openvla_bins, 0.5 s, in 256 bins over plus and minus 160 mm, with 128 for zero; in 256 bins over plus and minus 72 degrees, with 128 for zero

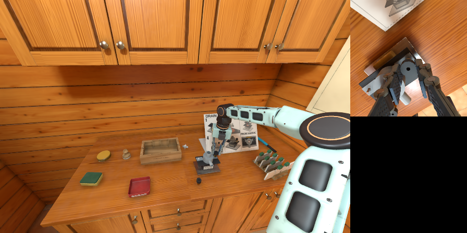R 257 215 724, 0 88 48, 97 11 -20, 26. Base. Camera 662, 0 -88 -48

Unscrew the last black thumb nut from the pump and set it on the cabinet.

128 128 128 128 36 77 0 128 128 128
